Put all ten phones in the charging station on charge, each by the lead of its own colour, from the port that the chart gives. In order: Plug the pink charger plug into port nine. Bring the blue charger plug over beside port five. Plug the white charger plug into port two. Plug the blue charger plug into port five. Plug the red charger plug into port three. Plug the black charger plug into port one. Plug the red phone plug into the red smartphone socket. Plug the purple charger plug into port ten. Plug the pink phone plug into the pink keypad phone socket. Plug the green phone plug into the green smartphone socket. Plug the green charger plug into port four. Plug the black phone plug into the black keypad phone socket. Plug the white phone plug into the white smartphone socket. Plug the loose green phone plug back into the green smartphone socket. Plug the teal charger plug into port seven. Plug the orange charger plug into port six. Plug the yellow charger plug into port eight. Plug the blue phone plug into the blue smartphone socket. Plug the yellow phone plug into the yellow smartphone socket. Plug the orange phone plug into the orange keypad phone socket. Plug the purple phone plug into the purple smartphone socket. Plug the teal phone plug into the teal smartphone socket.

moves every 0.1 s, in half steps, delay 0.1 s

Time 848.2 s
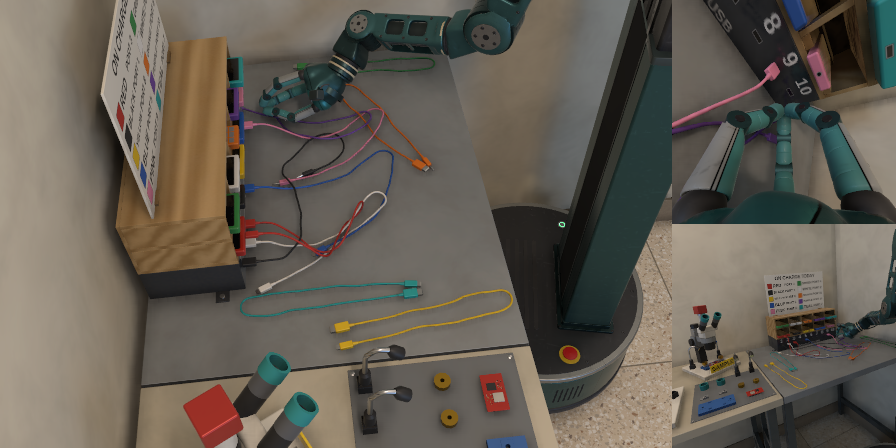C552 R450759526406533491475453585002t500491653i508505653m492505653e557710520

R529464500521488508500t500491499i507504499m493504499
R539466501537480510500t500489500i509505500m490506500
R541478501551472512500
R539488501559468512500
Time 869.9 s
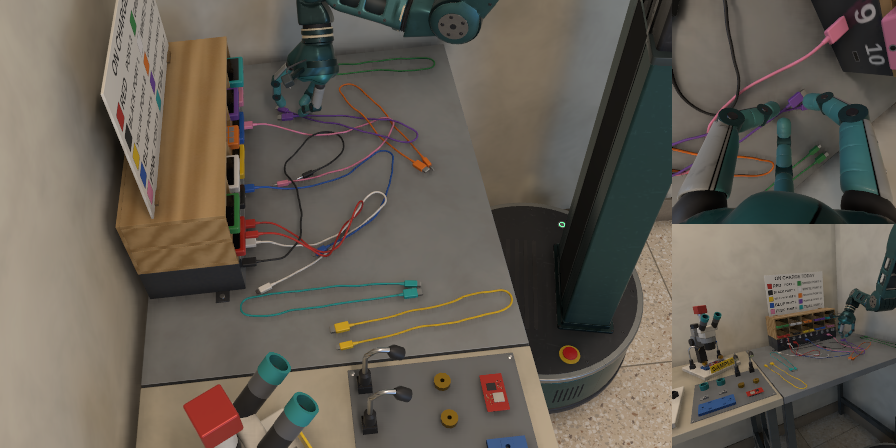C552 R466757524467594501457484589024t500485653i528516654m488507652e541704521

Ri498499499
hold
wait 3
R496502513500498500500
R492502527500494500500
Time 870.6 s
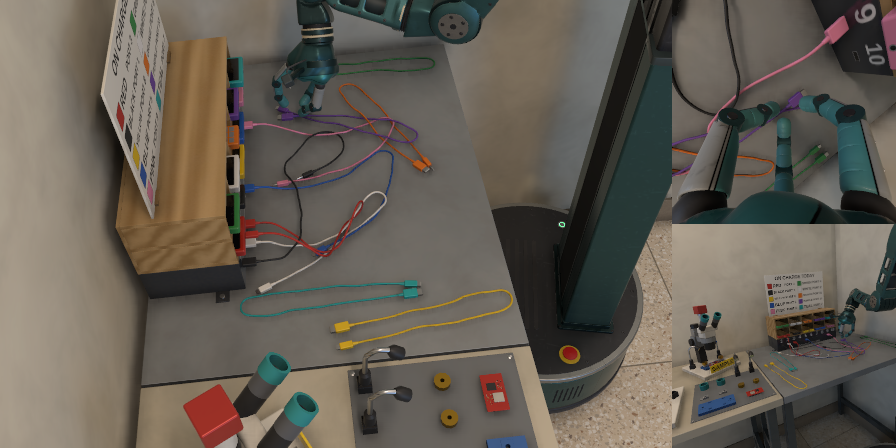C552 R466758525467594501456484589022t500485653i526515653m488507652e540704521

R490502535500492500500
R489502532
R495502519502498501500
hold
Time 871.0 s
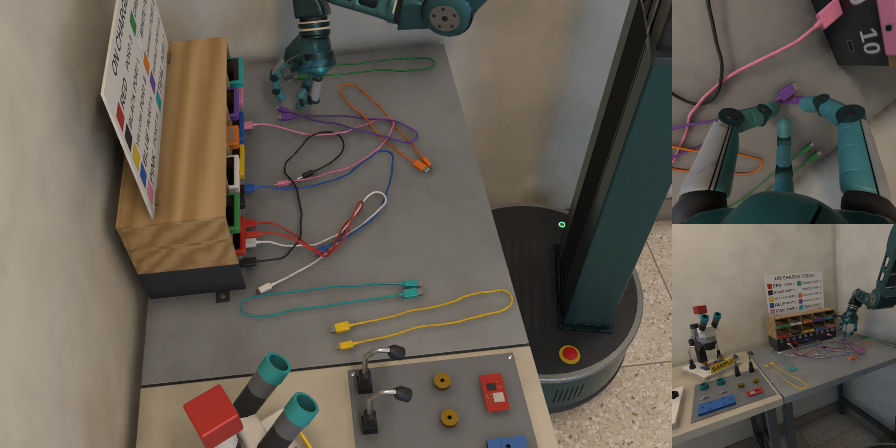C552 R464758531467594500453483587022t500485653i526515653m488507652e537701525

hold
hold
hold
hold
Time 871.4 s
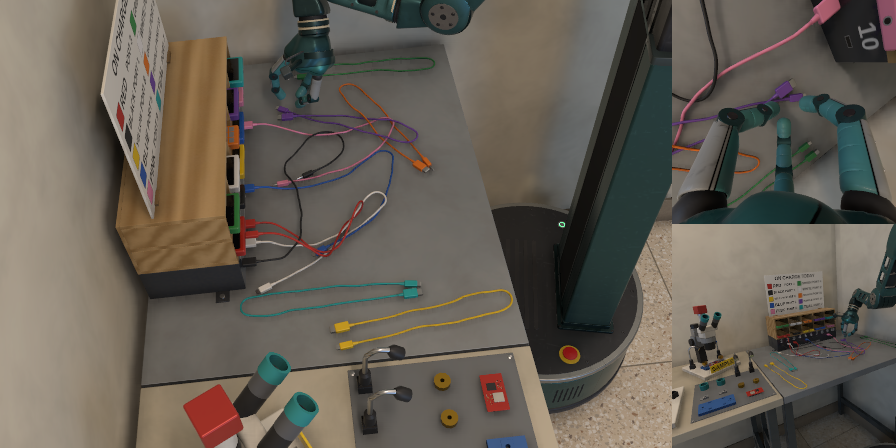C552 R464758531467594500453483587022t500485653i526515653m488507652e537701524

hold
hold
hold
R493510494497498489500
R489520488495498480500
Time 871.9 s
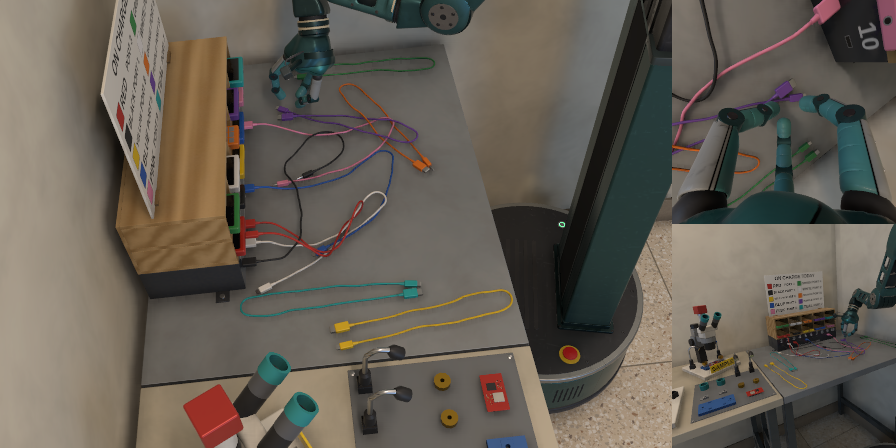C552 R464759531470595500452485586022t500485653i526515653m488507652e535700525

R485522485496500476500
R487524486497500474500
R492522492497498474500
R497518497498498479500
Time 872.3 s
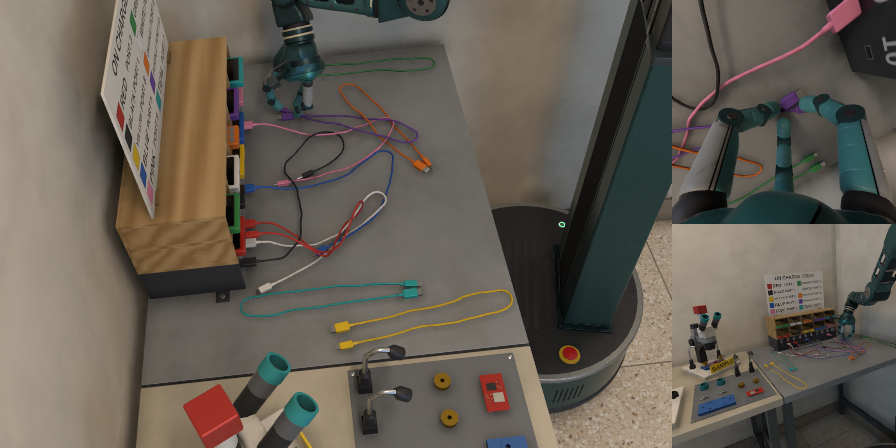C552 R462764528485599497450495587022t500485653i526515653m488507652e521689527

R500514500499500487500
R502510501
R502510499501500498500
R504510499
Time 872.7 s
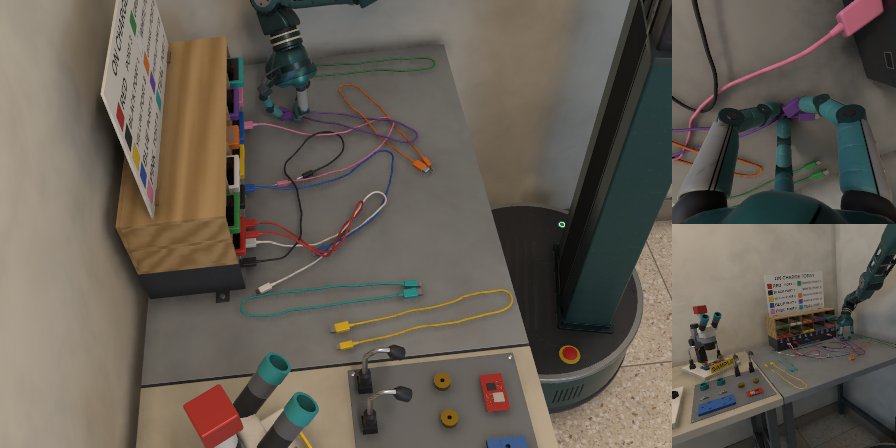C552 R462766528492600497449499586022t500485653i525515652m488507652e515682528

hold
hold
R506510500
hold
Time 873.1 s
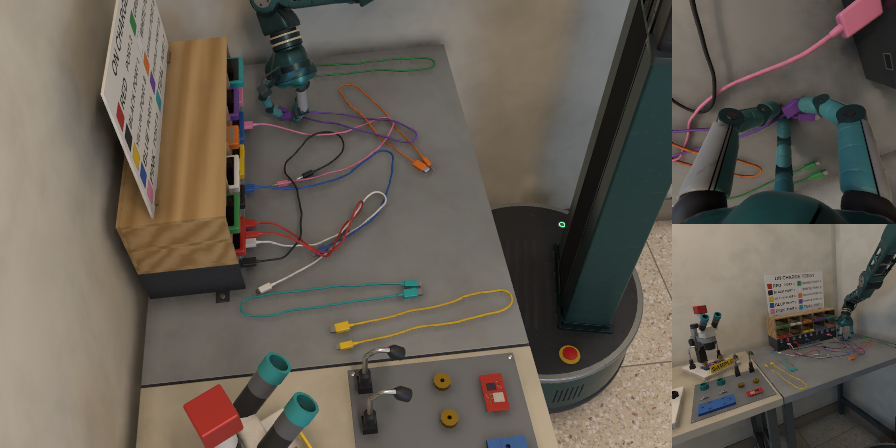C552 R461766528492600497449499586021t500485653i524514651m488507652e515682528

hold
hold
hold
R508510500500500500500
R510512501501500504500
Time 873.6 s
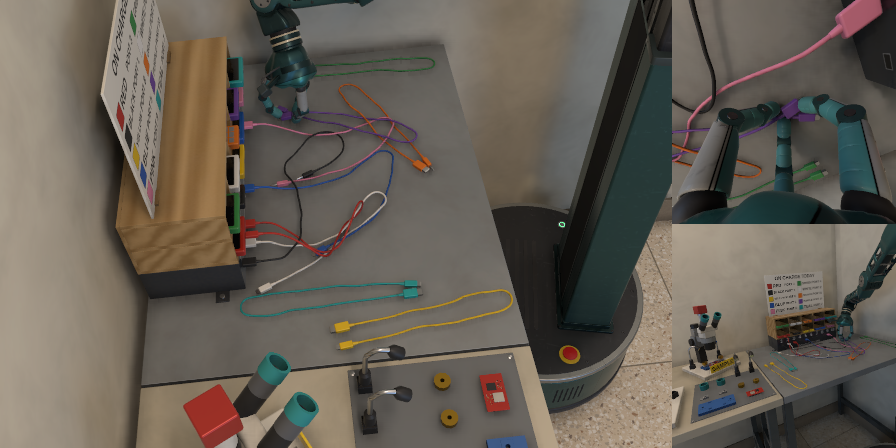C552 R461766528492600497449499586021t500485653i524514651m488507652e516683528

hold
R508510500500502500500
Ri500500501
hold
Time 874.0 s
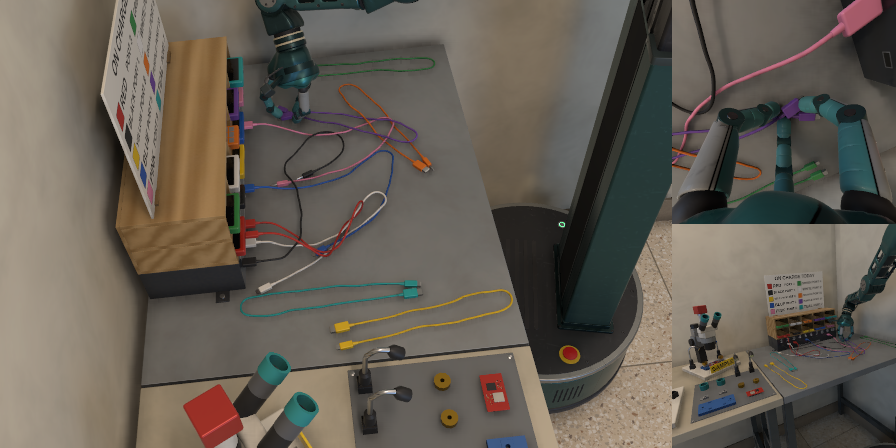C552 R462766528488599497450496586021t500485653i525515652m488507652e519687527

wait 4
Ri499500501
Rt500507500i501500501m505497500
hold
Rt500507500m504498500
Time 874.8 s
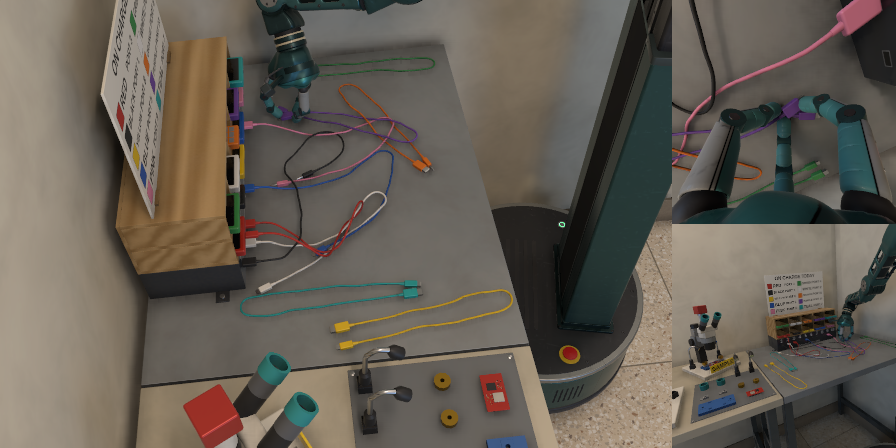C552 R462766528488599497450497586018t500489653i526515652m491505653e519687527

Rt500507500m504497500
Rt500509498m505497500
Rt500510496m506497499
Rt500510494m507496497
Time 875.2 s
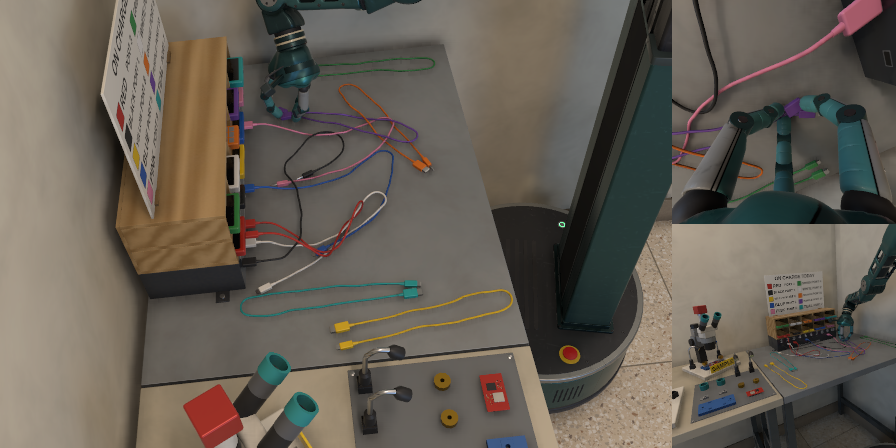C552 R462766528489599497450497586016t500491655i526515653m491505654e519687528

Rt500506495m508495496
Rt500503496i500500501
R504512499
hold
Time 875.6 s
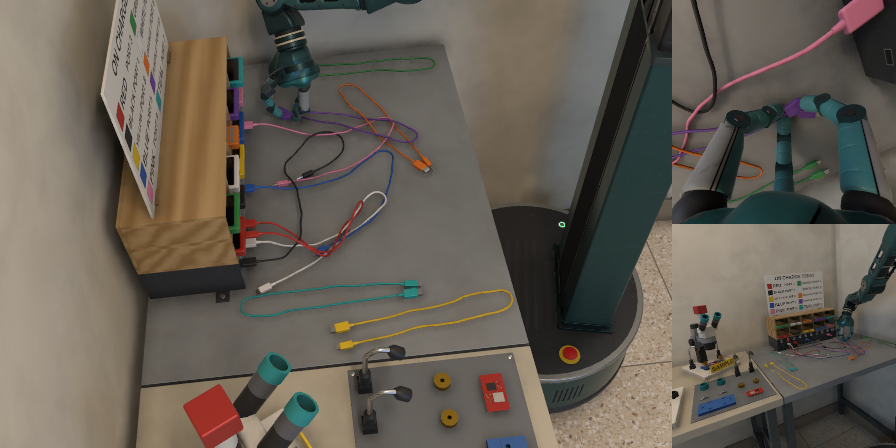C552 R462766528489599497450497586016t500490653i526515653m492505653e519687527

R504512499499500498500t500503499
Rt500505499
Rt500506499m507496496
Rt500508498
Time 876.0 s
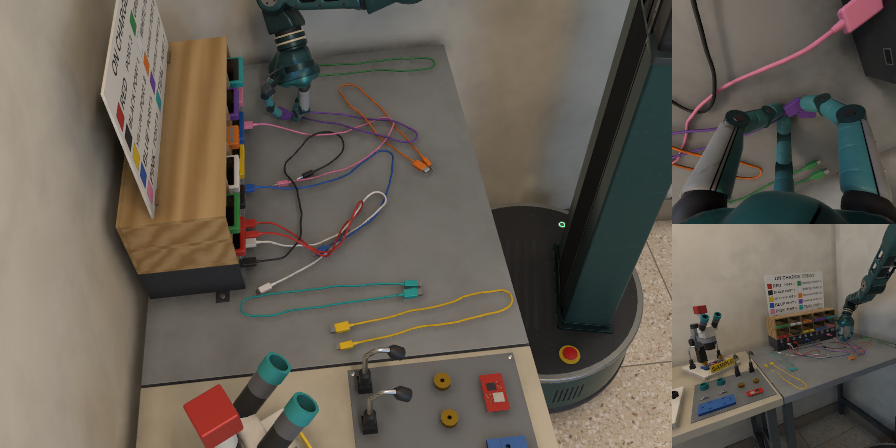C552 R462766528489599497450497586017t500490654i527515653m492504653e519687528

R503504497500500500500t500510497
R505492497499500504500t500510495m508496496
R504482499499500512500t500501498
R506472502501500519500t500499497
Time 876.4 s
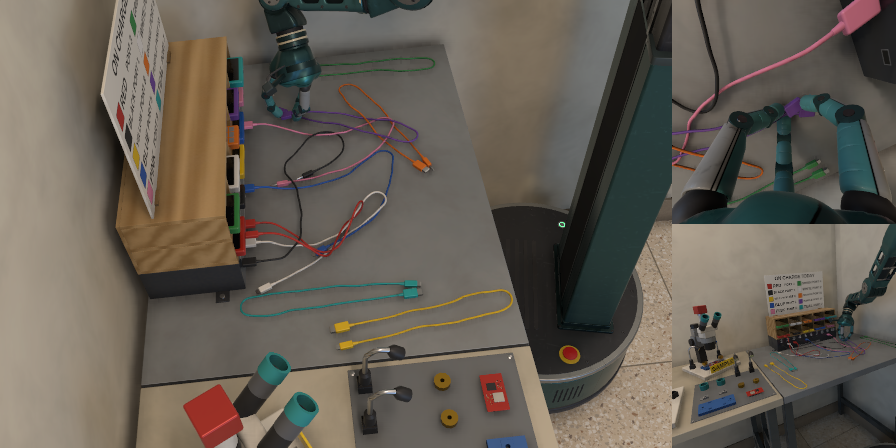C552 R462764528484599497450495586017t500491654i527515654m492505654e524692527

R506478500500500515500
Rt500504496
R500500500499500502500t500508496
Rt500511496m507496496
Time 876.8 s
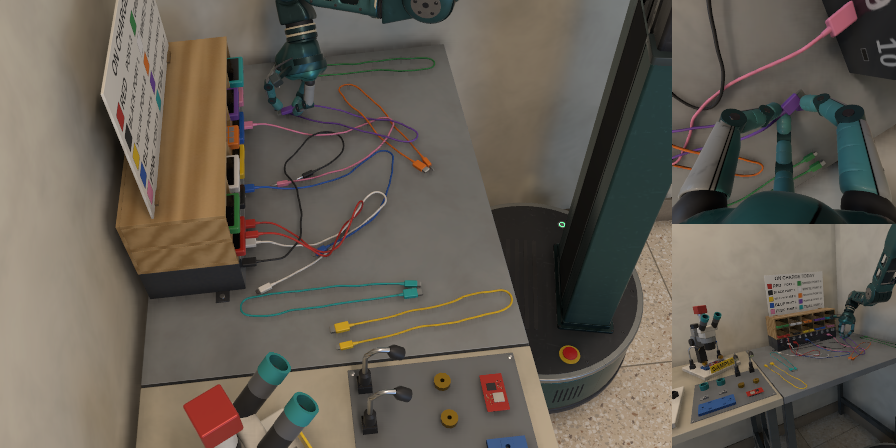C552 R463761528478597497450492586016t500488652i527515654m494504653e529696526

hold
hold
Rt500503500
Rt500504500
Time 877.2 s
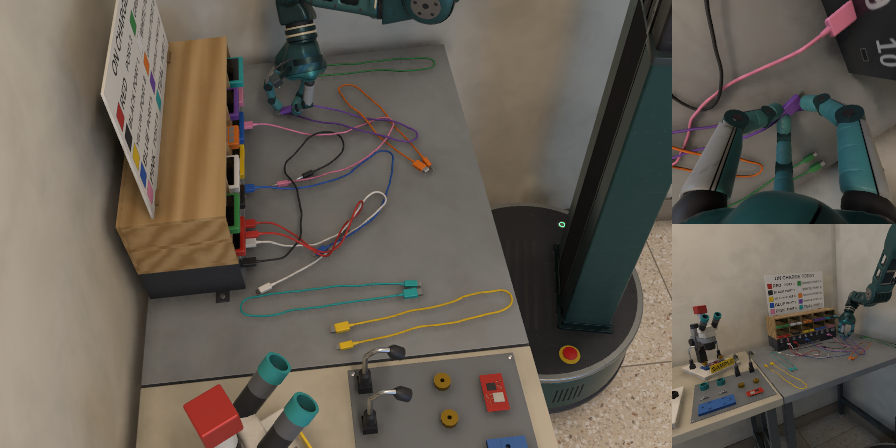C552 R463761528477597497450491586016t500489653i527515654m493504653e530696526

Rt500507499
Rt500510497
Rt500511495
Rt500512493i495497501
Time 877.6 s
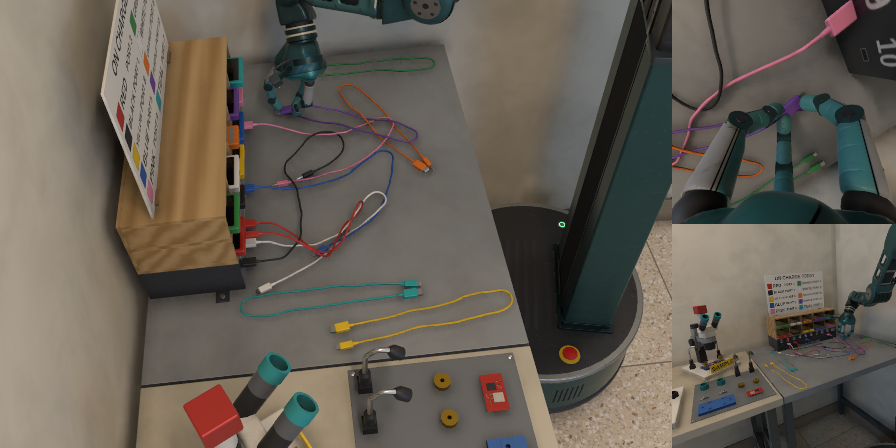C552 R463761528478597497450492586015t500490654i527515654m493504653e530696526

Rt500510493
Rt500508494
Rt500502497i495497501
Rt500498501i495497500
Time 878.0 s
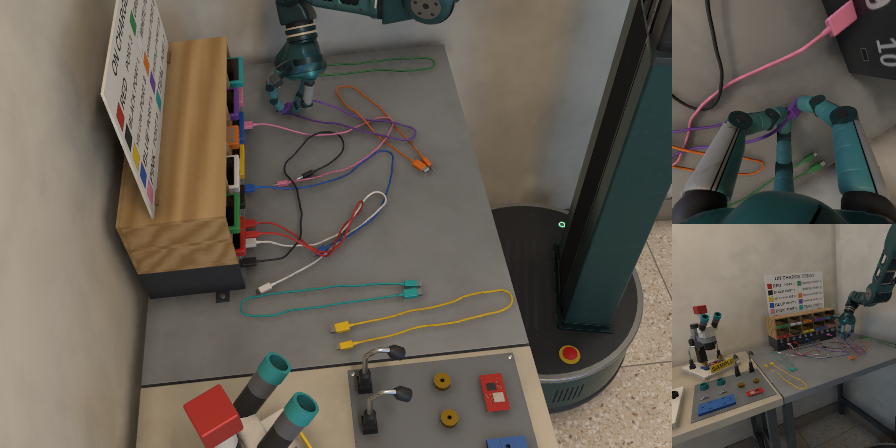C552 R463761528478597497450491586008t500494650i522513656m494503652e530696526

Rt500498502i493496499m507496496
Rt500498502i491495497
Ri489494496
Ri490494495
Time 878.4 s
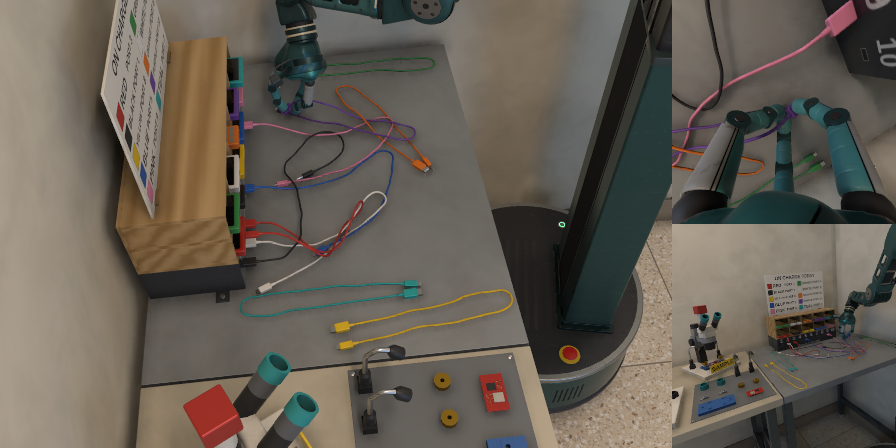C552 R463761528477597497450491586006t500491653i516509655m494503653e530696526

Ri490494495
Ri490494495
hold
Ri491495496m508495495
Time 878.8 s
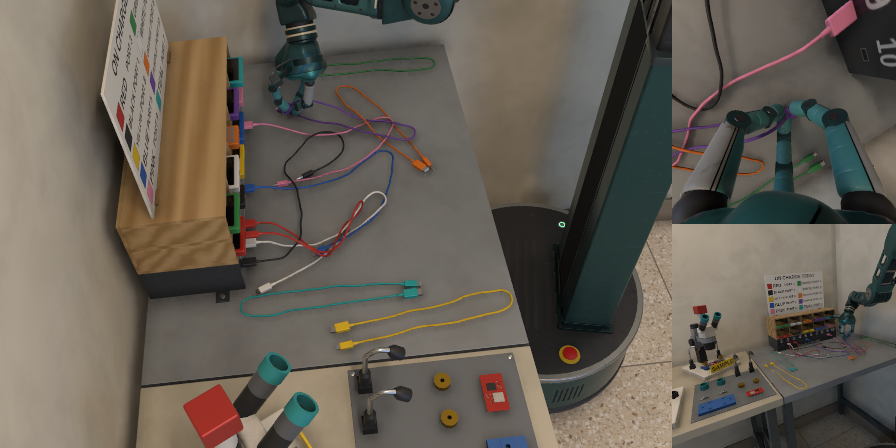C552 R463761528477597497450491586005t500491653i514508654m494504653e530696526

R500498500
R500494500
R502492492
R508494479
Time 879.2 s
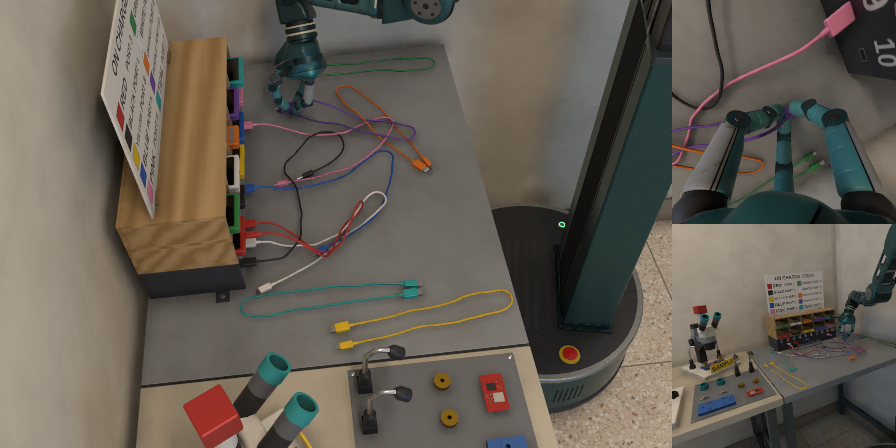C552 R463760528477597497450492586005t500491653i514508654m494504653e530697525

R511496468
R513498462
R511500468
hold
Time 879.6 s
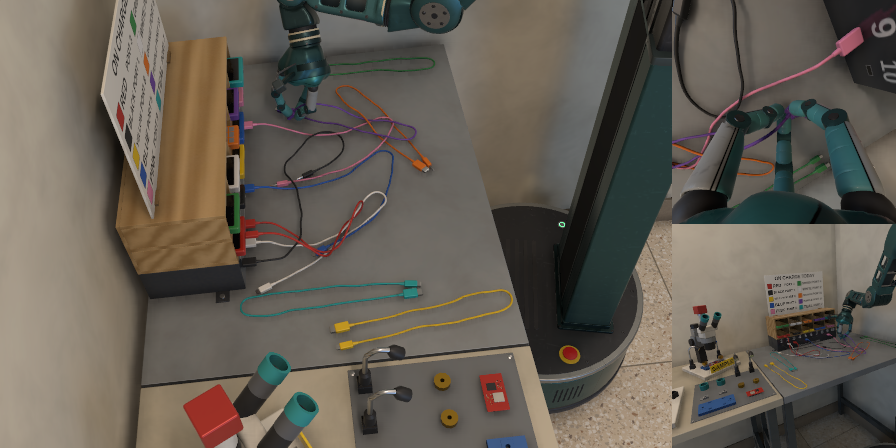C552 R466760520478597497450491586005t500491653i514508654m494504653e533700522

R501500496
hold
hold
hold
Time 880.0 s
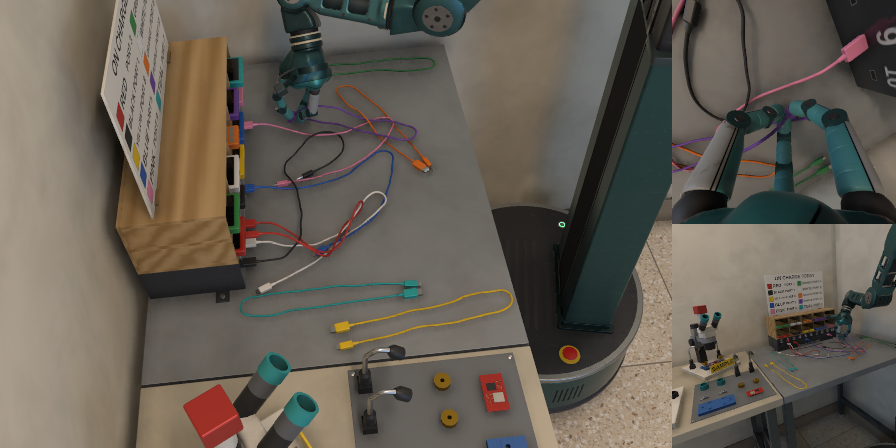C552 R466760520478597497450492586005t500491653i514508654m494504653e534700521

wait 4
R500504500
R500508500
hold
R500502500
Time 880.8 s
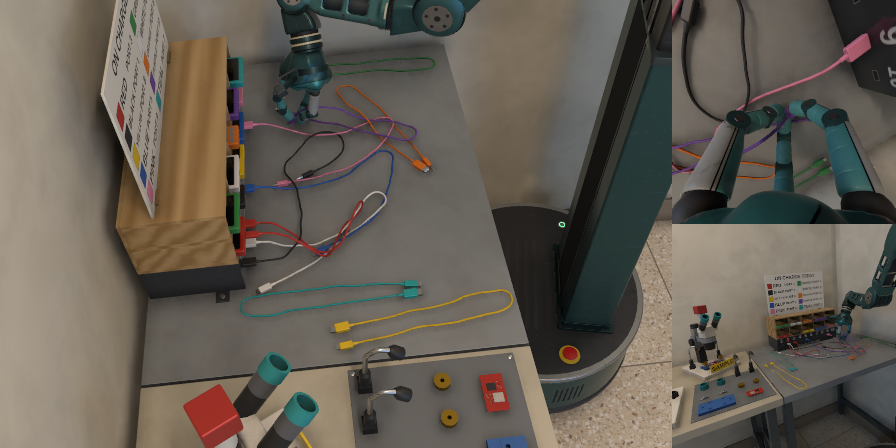C552 R466761520477597497450491586005t500491653i514508654m494504653e534700521

hold
hold
Ri505503500m501500500
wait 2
Ri503502500
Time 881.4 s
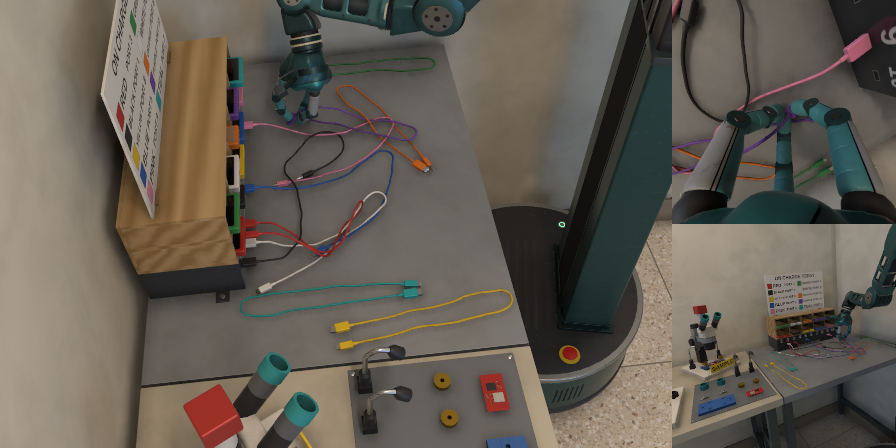C552 R466761520477597497450491586009t500491653i518511654m493504654e534700521

Ri500500499m501499499
hold
hold
hold
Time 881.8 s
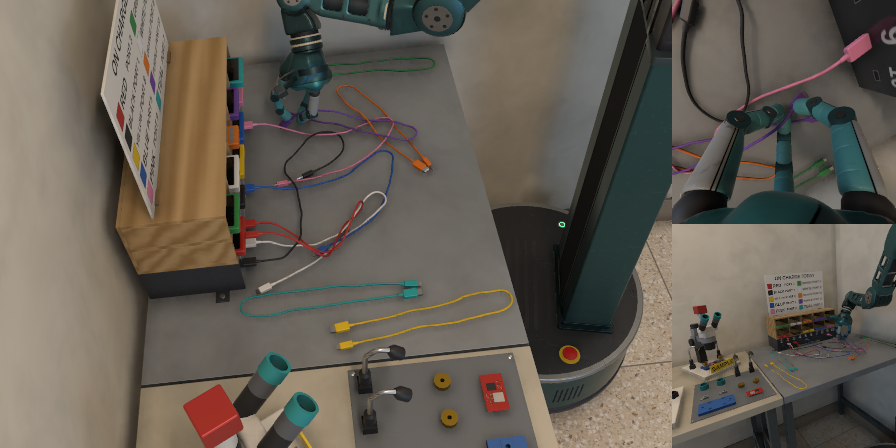C552 R466761520477597497450491586009t500491653i519511653m493504653e534700521

hold
hold
hold
hold
